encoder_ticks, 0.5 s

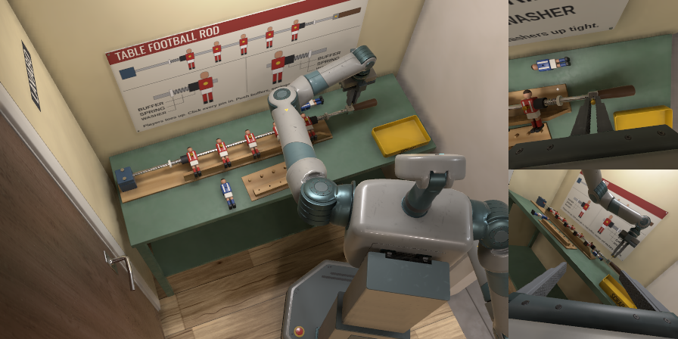R joints -36 25 -5 134 -92 34 -101, 345 -102 113, 60 79 -12, 73 -48 48, 128. L joints 72 23 -75 79 72 -94 81, 689 128 124, 0 0 -100, 46 -89 0, 12. Torso joints 823. Base. Camera -530 317 1791, 46 8 -89, 15 -99 -1
1643,2328,1989,3571,1002,2438,898,128,2865,2309,1194,2942,2868,979,2964,12,823,0,0,2048

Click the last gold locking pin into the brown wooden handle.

1643,2328,1989,3571,1002,2438,898,128,2854,2308,1191,2935,2860,991,2960,0,823,0,0,2048
